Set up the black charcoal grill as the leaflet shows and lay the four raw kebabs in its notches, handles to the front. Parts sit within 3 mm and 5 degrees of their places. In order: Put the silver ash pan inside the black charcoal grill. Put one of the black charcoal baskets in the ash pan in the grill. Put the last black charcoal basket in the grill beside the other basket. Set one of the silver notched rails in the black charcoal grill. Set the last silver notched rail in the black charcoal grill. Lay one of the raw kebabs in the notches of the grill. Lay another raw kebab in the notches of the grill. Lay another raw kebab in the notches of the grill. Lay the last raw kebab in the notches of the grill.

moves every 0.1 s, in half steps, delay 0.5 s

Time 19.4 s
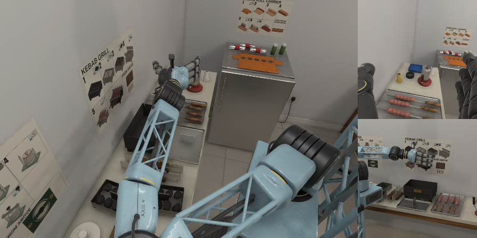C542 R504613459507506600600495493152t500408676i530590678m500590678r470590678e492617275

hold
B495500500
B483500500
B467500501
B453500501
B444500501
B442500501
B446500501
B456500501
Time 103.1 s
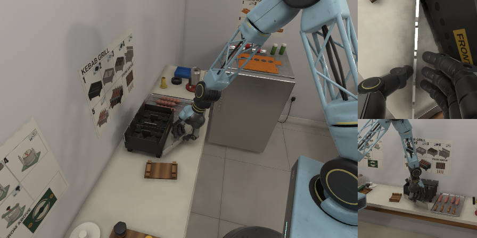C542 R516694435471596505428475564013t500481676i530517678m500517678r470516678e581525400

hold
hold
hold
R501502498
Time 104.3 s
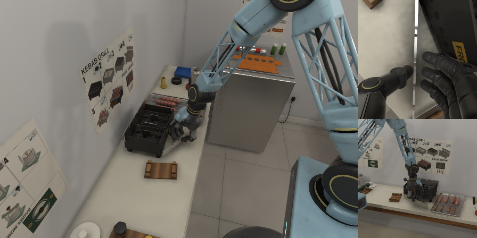C542 R514694433476597508428477565013t500481676i530517678m500517678r470516678e573523392

Rt500505500i500495500m500495500r500495500
Rt500505500i500495500m500495500r500495500
Rt500505500i500495500m500495500r500495500
Rt500500499i500499500m500498500r500499500
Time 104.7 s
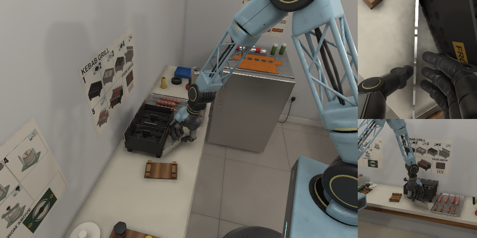C542 R515694433476597508428477565010t500482676i530516678m500516678r470515678e573523392

Rt500509496i500496498m500496498r500496498
R500502500t500518491i500492496m500492496r500492496
Rt500524487i500488494m500489494r500489494
Rt500523488m500489495r500489495
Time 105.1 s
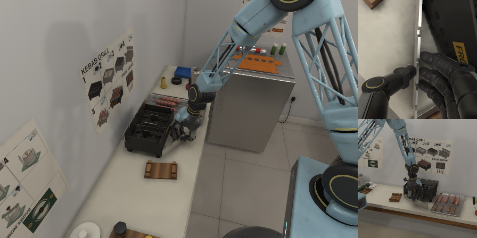C542 R515694433476597508428477565001t500487677i530511679m500511679r470511678e573523392

hold
hold
hold
R500498500
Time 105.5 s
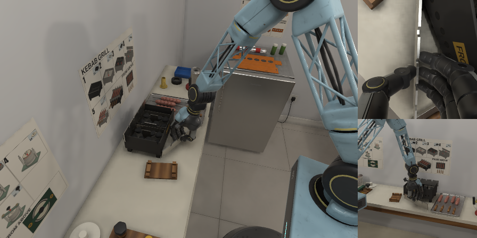C542 R515694433476597508428477565000t500488675i530510678m500510678r470510678e573523392

R499496502
hold
hold
hold
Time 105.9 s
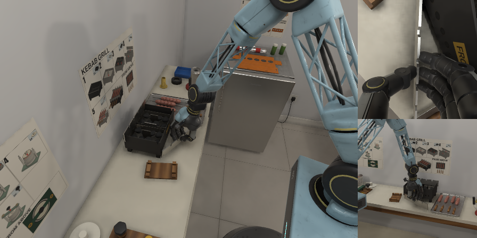C542 R515694433476597508428477565000t500488675i530510678m500510678r470510677e573524392

R503496499500498500500
R503490499500496500500
R504478500500490500500
R502466501498484499500
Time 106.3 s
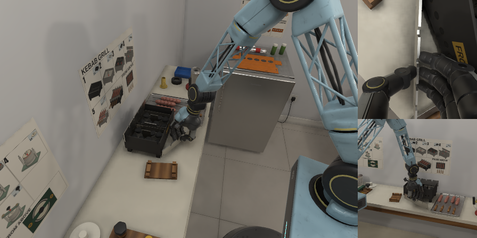C542 R514694433476597508428477565000t500488675i530510678m500510678r470510677e573524392

R499448502497478496500e533478488
R495434502497474496500e534474482
R488426501497472496500
R484424501497472494500
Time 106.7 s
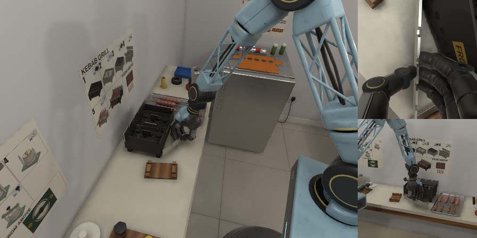C542 R515692433476597507426477563000t500488675i530510678m500510678r470510677e574523392

R478426504497474494500
R473426504497474494500
R468432505497476494500
R462440507498478492500
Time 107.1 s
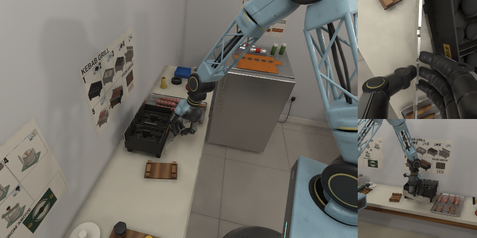C542 R514680433477597502416479549000t500488675i530510678m500510678r470510677e581517389

R454458505498482495500
R452474506498486495500
R453488507499492497500
R460498508
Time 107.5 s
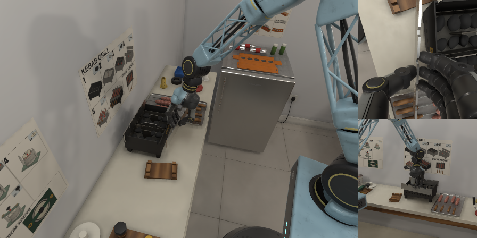C542 R508666434481598496407484534000t500488675i530510678m500510678r470510677e583514384

R471502503500498500500
R483502502
R493500501
hold
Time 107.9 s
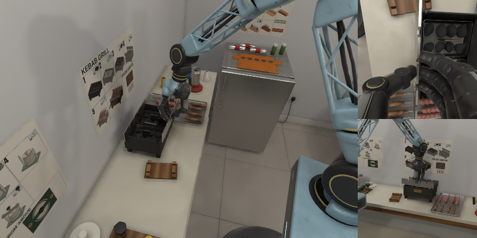C542 R499660435486599493404488524000t500488675i530510678m500510678r470510677e579516385

hold
R500500500
R500504500
R500510500501500503500
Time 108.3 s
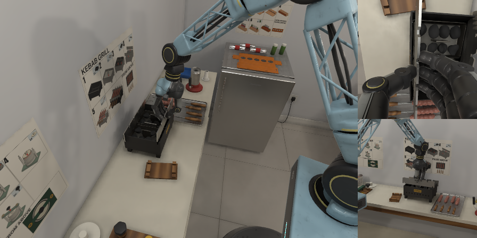C542 R495661436486599492403488523000t500488675i530510678m500510678r470510677e576518386

R500514500
R502518501
R500522500
R500524500
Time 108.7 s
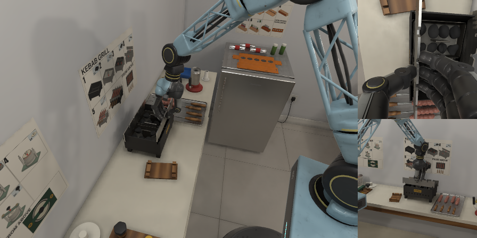C542 R495662436486599493404488523000t500488675i530510678m500510678r470510677e576518386

R501524498
R501522498502502501500
R500520500
R500512500
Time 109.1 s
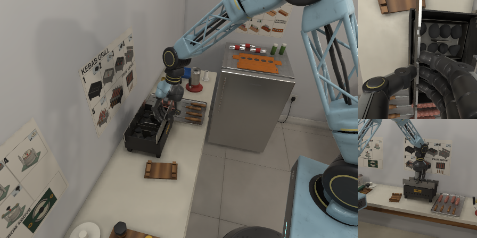C542 R495666436485599493404487523000t500488675i530510678m500510678r470510677e575520388

R500506500
hold
R500500500
hold
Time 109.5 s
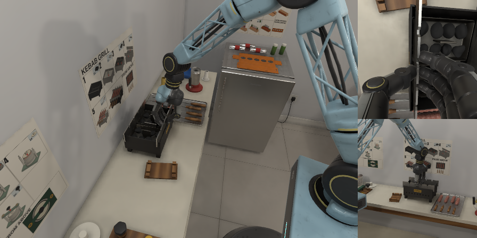C542 R495671436485599494404487524000t500488675i530510677m500510678r470510677e573522389

hold
R500502500t500511495i500494498m500494498r500494498
Rt500499500i500499500m500499500r500499500
Ri500501500m500501500r500501500
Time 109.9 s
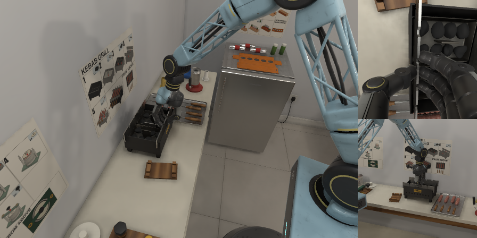C542 R495672436485599494404486524000t500489675i530510677m500510678r470510677e573522390

Rt500499500
Rt500499500i500501499m500501499r500501499
Rt500498500
Rt500495500i500504499m500504499r500504499
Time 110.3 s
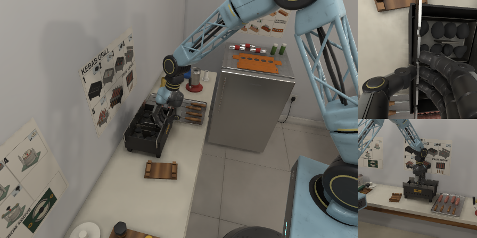C542 R495672436484599494404486524000t500488675i530510678m500511678r470510678e572522390

Rt500494501r500504500
Rt500494501i500503500m500503500
Rt500497501
Ri500501501
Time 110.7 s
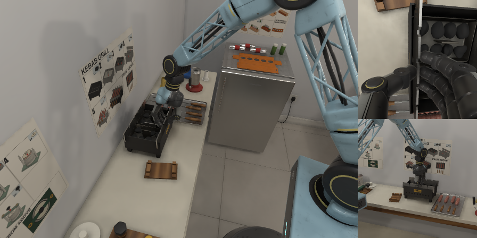C542 R495672436484599494404486524002t500487675i530512678m500513678r470512678e572522390

hold
Rm500501501
hold
hold
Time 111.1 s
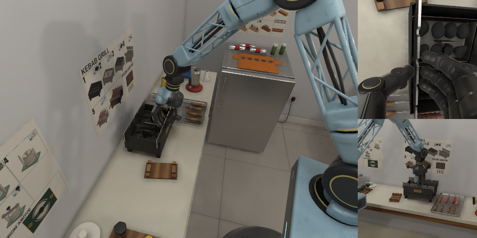C542 R495672436484599494404486524010t500482676i530516677m500516677r470516678e572522390

R502492501499502502500
R504484502497506505500t500498500i500502500m500501500r500502501
R510470510494514515500t500495500i500505500m500505500r500506501
R517462518492524523500t500494500i500506500r500506500
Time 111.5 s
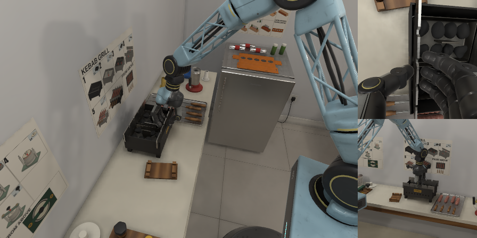C542 R495672436484599494404486524012t500481676i530517678m500517678r470516678e572522390

R531464532489536530500m500504500e577476516
R536472539484540535500m500502500e576482520
R543484548481544535500r500501500e569490528
R549500558479546532500e558502535
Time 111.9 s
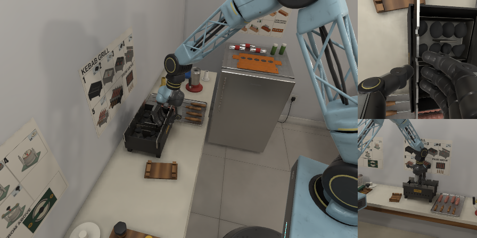C542 R495669436480598493406483528015t500480676i530518678m500518678r470518678e576520390

R555514563475548525500e547512543
R557530568473552517500e535522550
R556538573473554508500e524526549
R558546574473556495500e494526533
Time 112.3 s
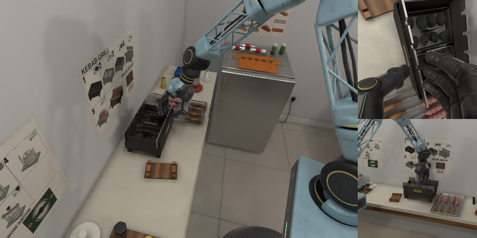C542 R501663444458590493422468554023t500475676i530523678m500522678r470522678e590517393

R553548571477554483500
R543544559482548475500
R535538550488542471500
R531532544493538467500
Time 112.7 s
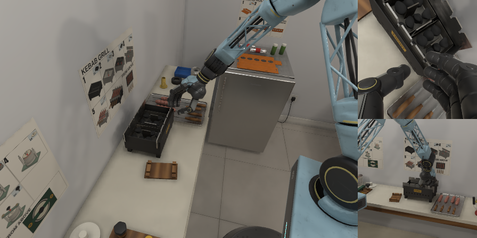C542 R512668457445583496451472582024t500475676i530523678m500522678r470522678e597520402

R529530540495534463500e411522475
R524530540498534461500e415528480
R526532541501534460500e418536484
R524532540503534461500e415542485
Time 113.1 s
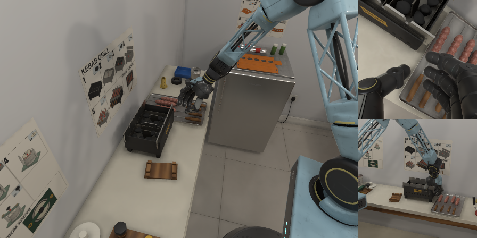C542 R522677470456590501479489597024t500475676i530523678m500522678r470522678e587524404

R521530536504534459500e411550484
R519528533505530462500e412552483
R514520525505522469500
R508510515506512480500
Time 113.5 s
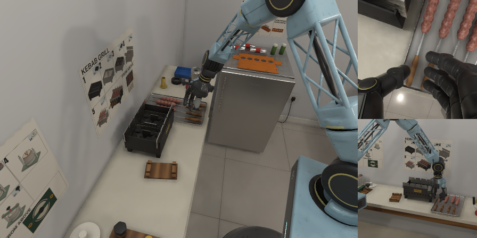C542 R529683478480598505501495600024t500475676i530523678m500522678r470522678e572530400

hold
hold
hold
R501506498
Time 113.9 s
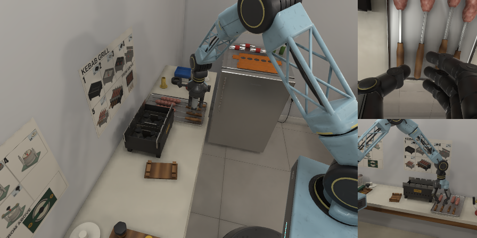C542 R533689484505600507520492598024t500475676i530523678m500522678r470522678e557539398

R500514500499500497500
R500524500
R499530502499498497500
R502532501
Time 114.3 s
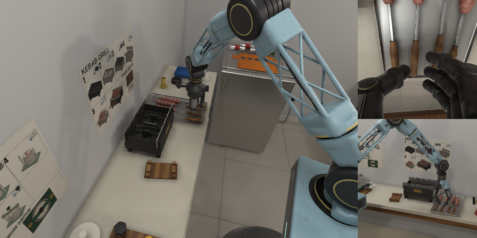C542 R534689485509599509521489597024t500475676i530523678m500522678r470522678e554541397

R502528501
R500518500
R500510500
R502506505502494501500
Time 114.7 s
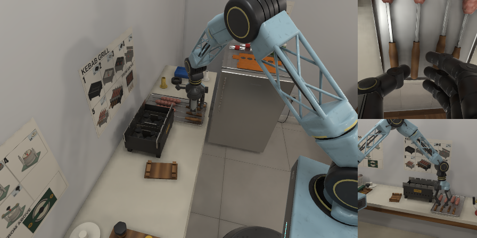C542 R534693485510599508521490597024t500475676i530523678m500522678r470522678e552544398

R503504511500490500500
R502504508500494500500
R498506499500502500500
R498508495
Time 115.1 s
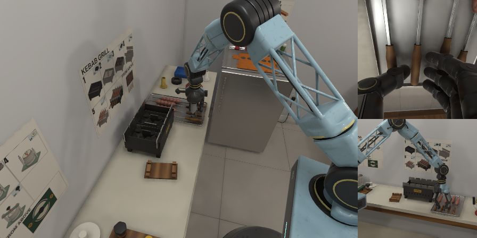C542 R534697485510599508520490597024t500475676i530523678m500522678r470522678e551546400

R499508497
R500508500
Rt500503500i500496500m500496500r500497500
Rt500504500i500495500m500494500r500496500
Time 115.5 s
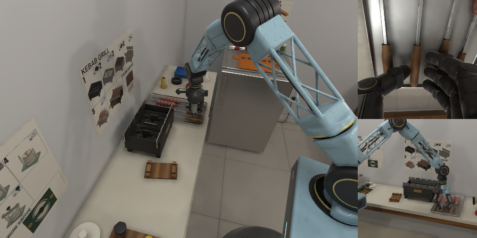C542 R534699486510599509517489598024t500475676i530523678m500522678r470522678e551547401

Ri500495500r500496500
Rt500504501i500495500m500494500r500495500
Rt500499501i500495500m500498500r500496500
Ri500500499m500499499r500495500
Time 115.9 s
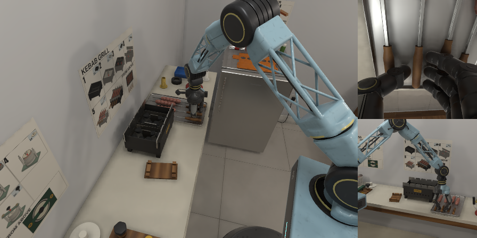C542 R534699486510599509518490598022t500476675i530522678m500522678r470522678e551547401

Ri500500499m500500499r500495500
Rt500501500i500498499m500498499r500501500
Rt500509497i500494498m500494498r500497498
Rt500518493i500489497m500490497r500492496
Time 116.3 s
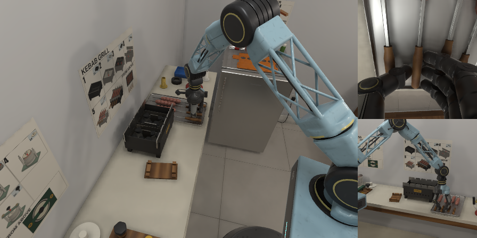C542 R534699486510599508518490598015t500479676i530517679m500517679r470516678e551547401

R502506501t500524489i500487495m500487495r500488495
R502504501t500523490
R502496501
R500484500i500487496
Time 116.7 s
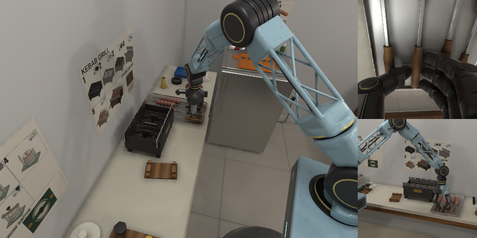C542 R534699486510599508518490598014t500478676i530517678m500516678r470515678e551547401

R500458496t500521491
R497430489
R495408479501500503500
R492400468
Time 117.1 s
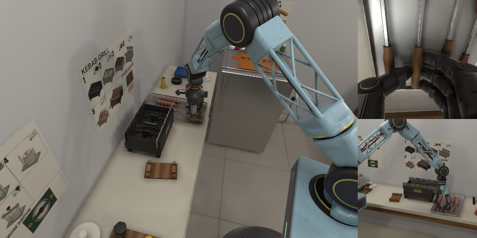C542 R534699486510599509518490598011t500480675i530516678m500515678r470514677e551547401

R490402451
R484408437
R479422421499500502500
R477432411
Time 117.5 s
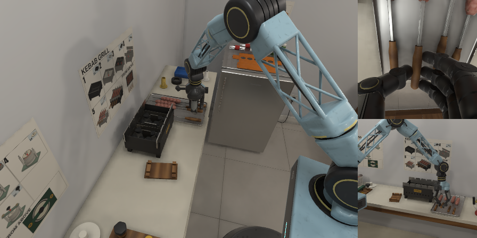C542 R534687484510599509518489598011t500480675i530516679m500515678r470513677e553540395

R477448402499500502500i500486494r500491497
R475460398
R473474393499498502500
R473482393
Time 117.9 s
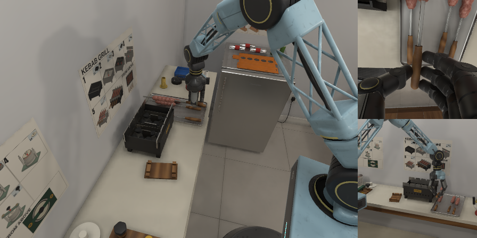C542 R530669472509599510518489598011t500480675i530516679m500515678r470513677e559527382

R474490391499500502500
R473496393500500504500
R473504393
R475512394
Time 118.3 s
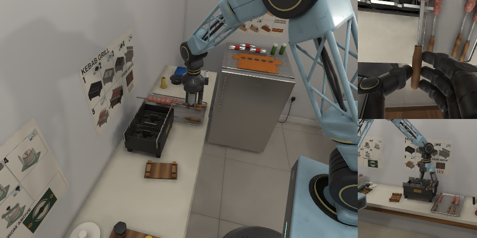C542 R525661452508599510518489598011t500480675i530516678m500515678r470514677e563517367

R475518405
R480522419
R488518446
R493512467
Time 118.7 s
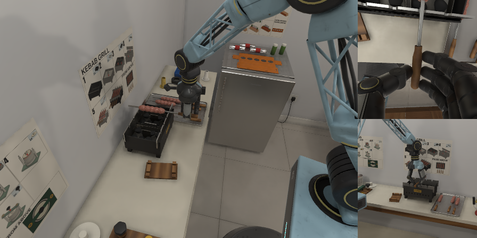C542 R520660431506599510517489598011t500480675i530516678m500515678r470514677e566512354

R499506486498500504500
hold
hold
hold
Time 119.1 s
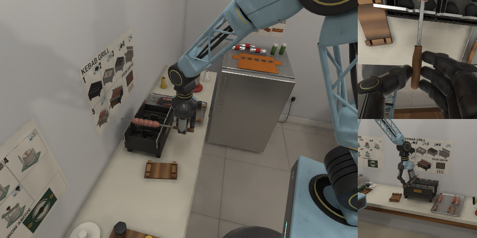C542 R516664415507599510517489598011t500480675i530515678m500515678r470514677e565511347

hold
R499502502501500503500
R499504502
R499510502501500503500i500485493
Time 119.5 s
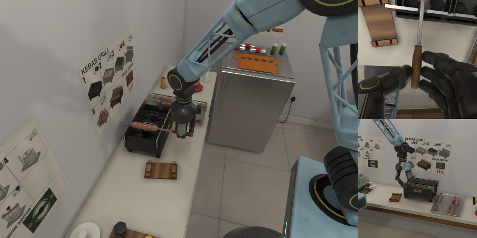C542 R516664413506599509517490598011t500480675i530516678m500515678r470514677e566511347

R501514503
R501520503501500503500
R501522503
R502520501
